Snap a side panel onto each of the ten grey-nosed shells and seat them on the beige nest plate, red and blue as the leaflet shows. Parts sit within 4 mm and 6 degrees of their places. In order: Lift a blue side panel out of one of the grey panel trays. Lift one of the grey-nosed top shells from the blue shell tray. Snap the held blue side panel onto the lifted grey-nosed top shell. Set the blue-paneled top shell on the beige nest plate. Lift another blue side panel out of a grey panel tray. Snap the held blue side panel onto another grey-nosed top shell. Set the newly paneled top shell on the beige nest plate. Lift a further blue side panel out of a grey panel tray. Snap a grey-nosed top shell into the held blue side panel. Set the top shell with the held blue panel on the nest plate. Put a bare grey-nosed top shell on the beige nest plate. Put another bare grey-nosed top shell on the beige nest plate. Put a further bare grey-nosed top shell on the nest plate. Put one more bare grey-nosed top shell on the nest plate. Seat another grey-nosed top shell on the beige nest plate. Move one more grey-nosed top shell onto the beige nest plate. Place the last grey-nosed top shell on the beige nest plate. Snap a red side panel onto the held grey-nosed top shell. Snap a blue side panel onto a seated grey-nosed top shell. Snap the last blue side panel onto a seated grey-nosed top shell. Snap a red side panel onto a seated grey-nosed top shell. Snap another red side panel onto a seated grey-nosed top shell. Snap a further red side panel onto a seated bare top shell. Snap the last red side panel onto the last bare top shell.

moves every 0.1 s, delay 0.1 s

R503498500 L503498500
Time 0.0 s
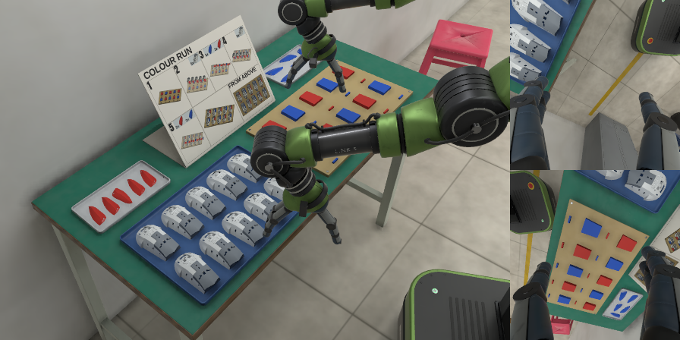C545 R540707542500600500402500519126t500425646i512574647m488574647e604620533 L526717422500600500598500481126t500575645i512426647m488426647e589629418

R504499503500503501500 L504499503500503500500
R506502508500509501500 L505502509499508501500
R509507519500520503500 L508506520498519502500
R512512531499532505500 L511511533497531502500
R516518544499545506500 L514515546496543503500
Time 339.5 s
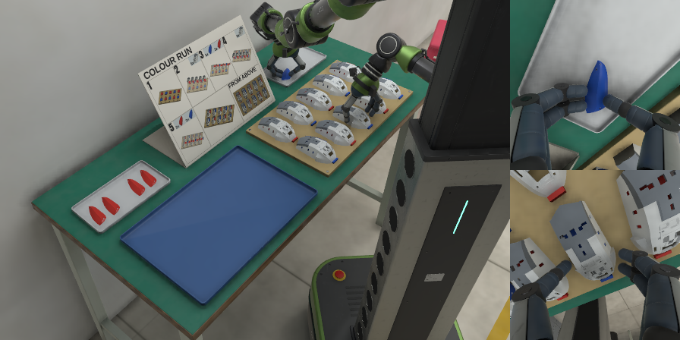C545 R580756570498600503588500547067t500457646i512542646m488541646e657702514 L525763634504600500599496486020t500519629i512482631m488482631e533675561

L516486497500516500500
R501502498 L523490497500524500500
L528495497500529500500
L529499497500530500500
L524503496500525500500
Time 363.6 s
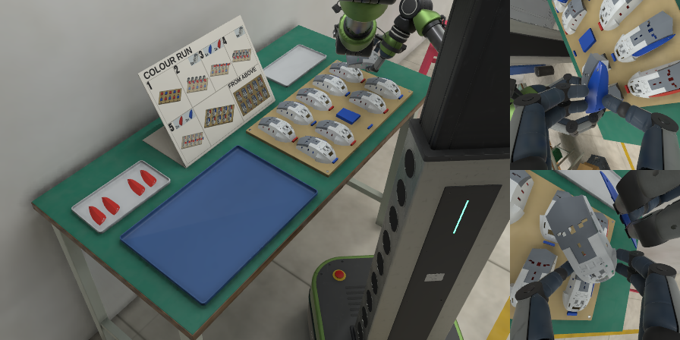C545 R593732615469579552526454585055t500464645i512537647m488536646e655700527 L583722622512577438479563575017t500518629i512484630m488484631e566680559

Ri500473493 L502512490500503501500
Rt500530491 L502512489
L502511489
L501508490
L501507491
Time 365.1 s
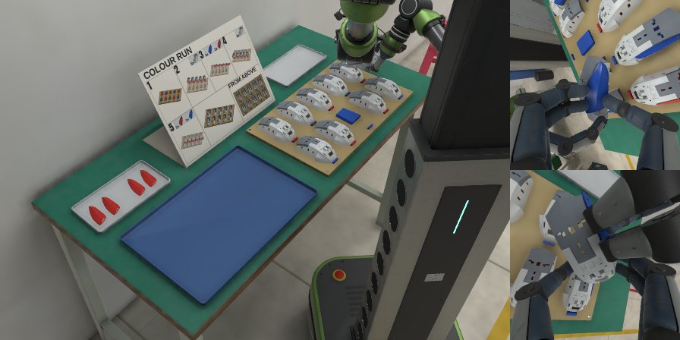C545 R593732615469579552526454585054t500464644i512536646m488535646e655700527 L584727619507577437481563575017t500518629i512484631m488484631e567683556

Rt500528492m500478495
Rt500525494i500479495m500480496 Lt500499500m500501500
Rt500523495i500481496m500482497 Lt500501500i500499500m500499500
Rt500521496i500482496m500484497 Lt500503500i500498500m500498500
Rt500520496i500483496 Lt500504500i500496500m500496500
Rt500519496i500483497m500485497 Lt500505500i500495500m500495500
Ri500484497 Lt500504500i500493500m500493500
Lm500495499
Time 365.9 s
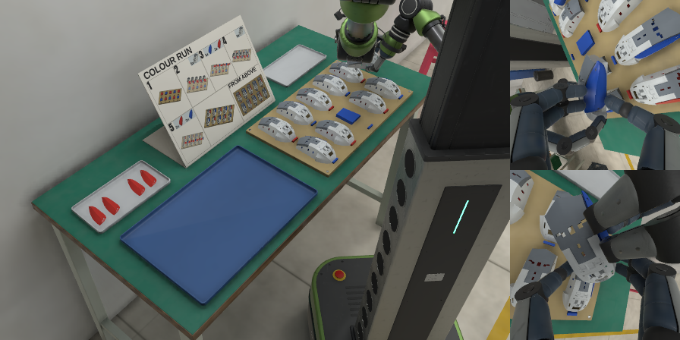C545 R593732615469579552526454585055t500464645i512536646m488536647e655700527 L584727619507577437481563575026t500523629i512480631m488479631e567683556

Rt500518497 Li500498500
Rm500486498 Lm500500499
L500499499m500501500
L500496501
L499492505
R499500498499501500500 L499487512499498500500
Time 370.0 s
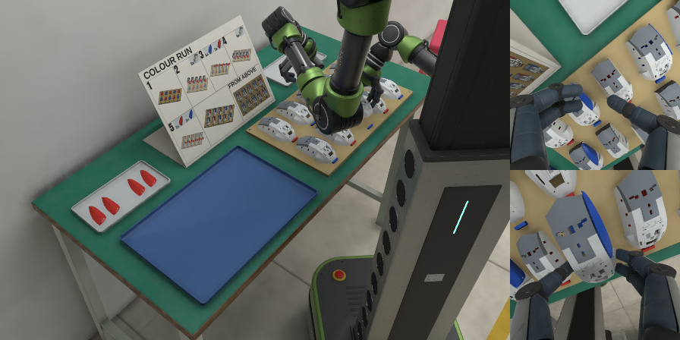C545 R580745569499600504586499551055t500463645i512536646m488536647e656702516 L531739591504599510597494525031t500524629i512476631m488477630e552703506

L486501482492486499500
L493500491496493500500
hold
hold
L501499499
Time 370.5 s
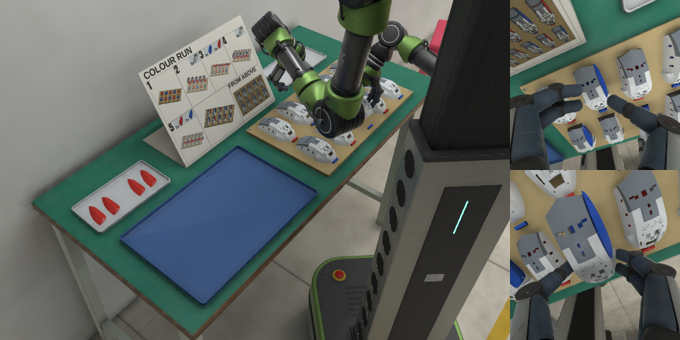C545 R580745569499600504586499551055t500463645i512536646m488536647e656702516 L526739585504600501591496541031t500524629i512476631m488477630e552703505

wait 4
R502500499 L502499499
hold
hold
R501499499
hold
hold
R501502499
R501506499
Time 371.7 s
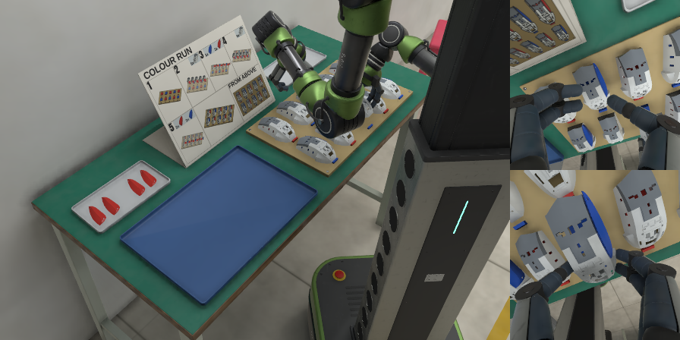C545 R581745569499600504586499551055t500463645i512536646m488536647e656702515 L527739585504600501591496540031t500524629i512476631m488477630e552703505

R501512499
R500517499
R500522499499500500500
R500523500
R501521499
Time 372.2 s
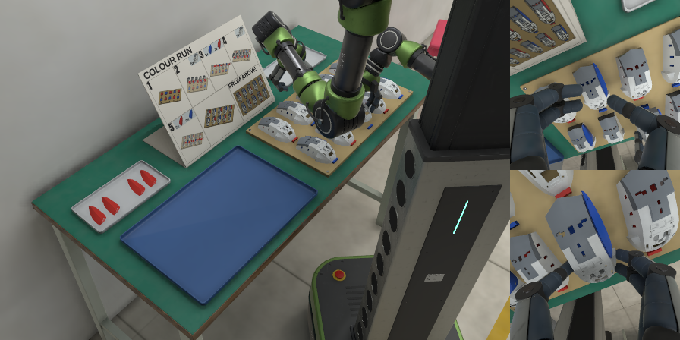C545 R580752569500600503586499551055t500463645i512536646m488536647e657702515 L527739585504600501591496540031t500524629i512476631m488477630e552703505

R501516500
R501511499
R501507499
hold
hold
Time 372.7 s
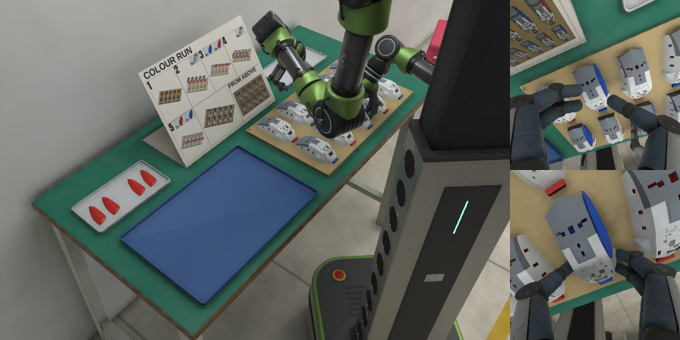C545 R581757569500600503586499551055t500463645i512536646m488535647e657702515 L527739585504600501591496540031t500524629i512476631m488477630e552703505

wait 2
Rt500509499i500492499m500493499
Rt500501500i500499500m500499500
Rt500499500i500502500m500502500
Rt500498500i500503500m500503500
Rt500497500i500504500m500504500
Rt500495500i500504500m500505500
hold
Rt500498500m500502500
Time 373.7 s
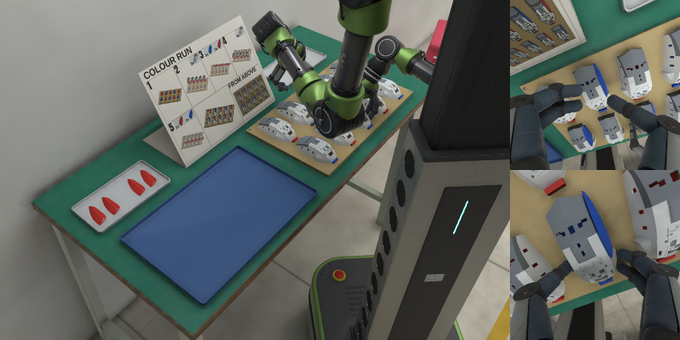C545 R581757569499600503586499551065t500458645i512541646m488541647e657702515 L527739585504600501591496540031t500524629i512476631m488477630e552703505

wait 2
R500497499
R500494499
R500486500
R500475501
R499467507500501500500
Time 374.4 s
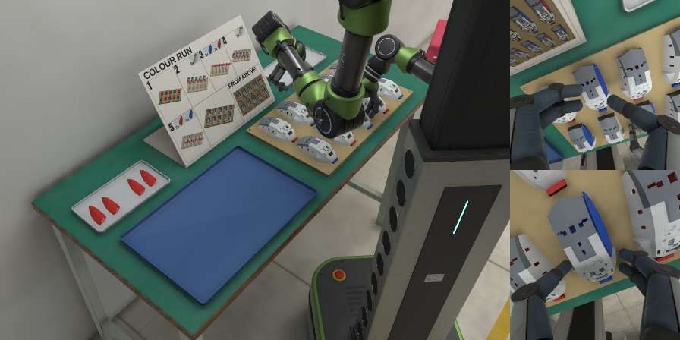C545 R580755569499600503586499551067t500457645i512542646m488542647e657702515 L527739585504600501591496540031t500524629i512476631m488477630e552703505

R496463517
R491467532500501500500
R486476549500501500500
R481486563500502501500
R478494574
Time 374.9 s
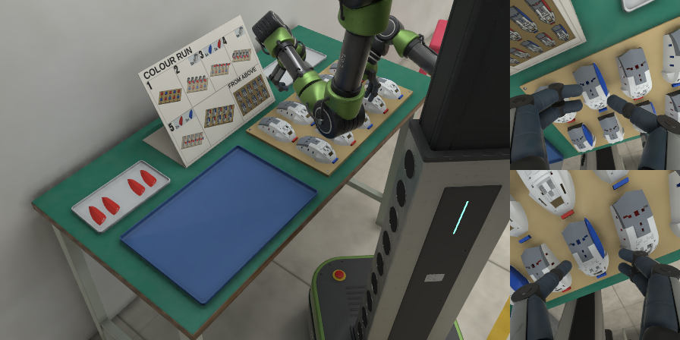C545 R577743580499600503586499550067t500457645i512542646m488542647e648699526 L527739585504600501591496540031t500524629i512476631m488477630e552703505

R478498575500502501500
R480499571501502501500
R483499559501502501500
R488499544
R493499528
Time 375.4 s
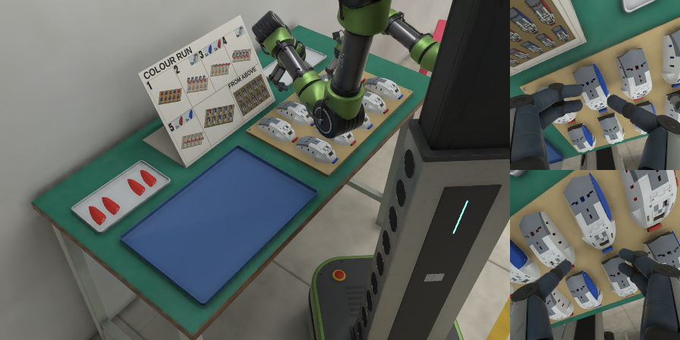C545 R568743607499600502588500548067t500457645i512542646m488542647e636689546 L527739585504600501591496540031t500524629i512476631m488477630e552703504

R497499515 L501499499
hold
hold
hold
hold
hold
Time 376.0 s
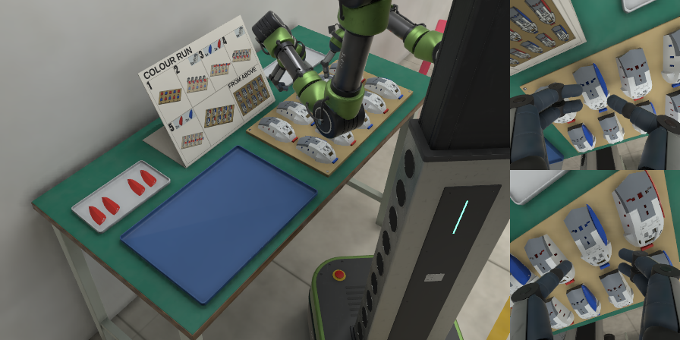C545 R567742612498600503588500548067t500457645i512542646m488542647e634686549 L527739585504600501591496540031t500524629i512476631m488477630e552703504

hold
R501503498
R501507498
R502514498
R502520499
R502526499
R502528499
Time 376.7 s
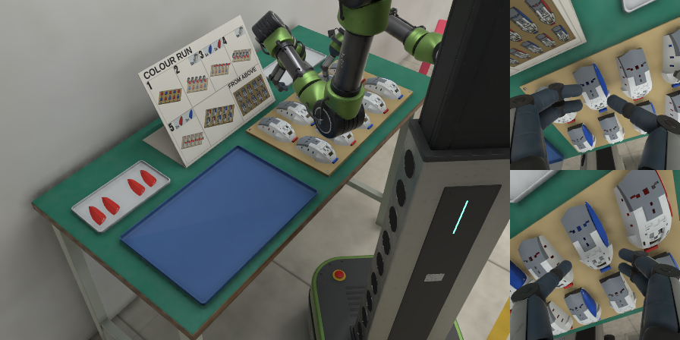C545 R567748612498600503588500548067t500457645i512542646m488542647e634686549 L527739585504600501591496540031t500524629i512476631m488477630e552703504

R502526499
R502521499
R501515499
R501509499
hold
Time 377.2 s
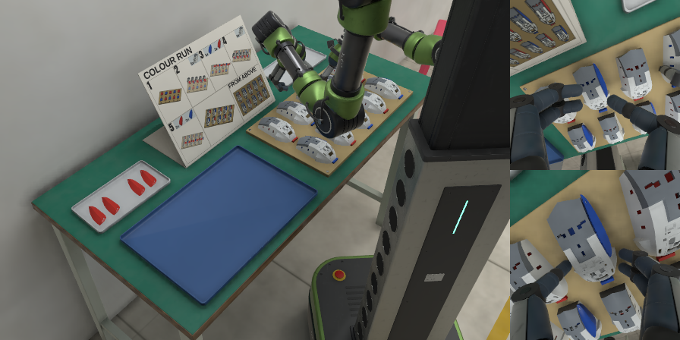C545 R567757612498600503588500548067t500457645i512542646m488542647e634686550 L527739585504600501591496540031t500524629i512476631m488477630e552703504

hold
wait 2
Rt500505500i500495500m500495500
hold
Rt500505500i500495500m500495500
Rt500505500i500495500m500495500
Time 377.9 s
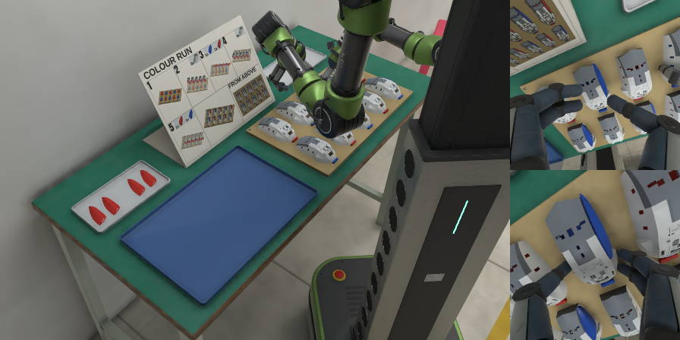C545 R567757612498600503588500548061t500461645i512538646m488539647e634686550 L527739585504600501591496540031t500524629i512476631m488477630e552703504

Rt500512499i500491499m500491499
Rt500524495i500482497m500482497
Rt500533490i500475494m500475494
Rt500529491i500477495m500477495
R501499499t500528492m500477495
R501498499t500524494i500479496m500479496
Rt500522494i500480496m500480496
R501497499t500521495i500481496m500481496
Rt500520496i500482497m500482497
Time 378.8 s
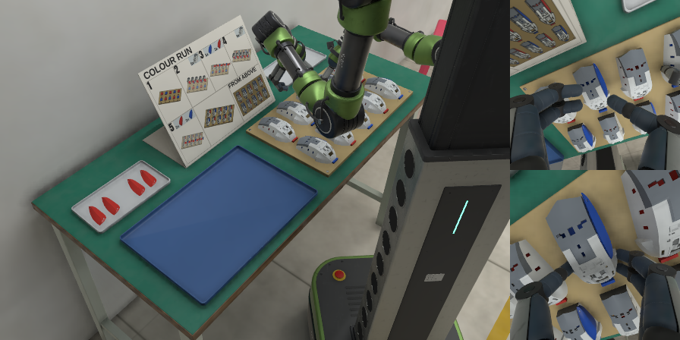C545 R567757612498600503588500548055t500464645i512537646m488537647e634686550 L527739585504600501591496540031t500524629i512476631m488477630e552703505

Ri500483497m500483497
hold
Rt500519496
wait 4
R502500499501499500500
hold
hold
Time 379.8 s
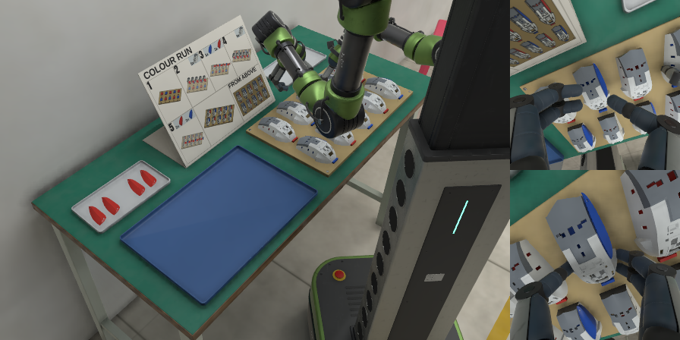C545 R567757612498600503588500548055t500464645i512537646m488537647e634686550 L527739585504600501591496540031t500524629i512476631m488477630e552703504

R502500499
hold
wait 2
Rt500514497i500488498m500488498
Rt500505500i500496500m500496500
Rt500499500i500501500m500501500
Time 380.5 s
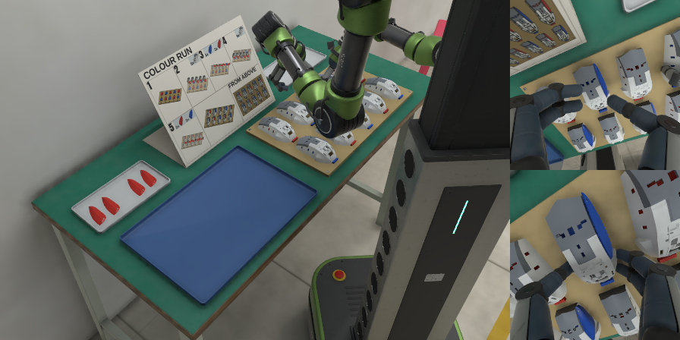C545 R567757612498600504587500549056t500463645i512537647m488537647e634686549 L527739585504600501591496540031t500524629i512476631m488477630e552703504

Rt500498500i500502500m500502500
Rt500497500i500503500m500503500
Rt500497500i500504500m500504500
Rt500497500
hold
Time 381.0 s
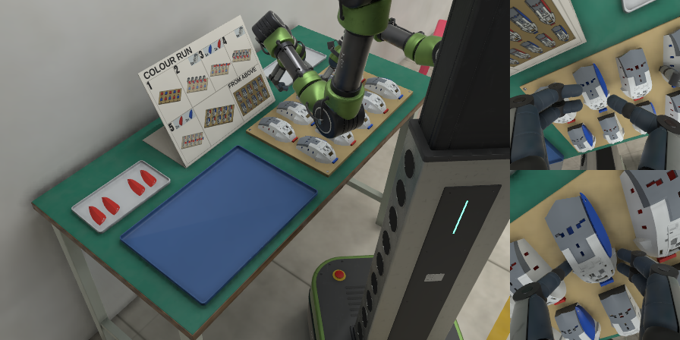C545 R567757612498600504587500548066t500458645i512541647m488541647e634686549 L527739585504600501591496540031t500524629i512476631m488477630e552703504

Rt500498500
hold
R501498499
R501493499
R501486499
R504475498
R509465497
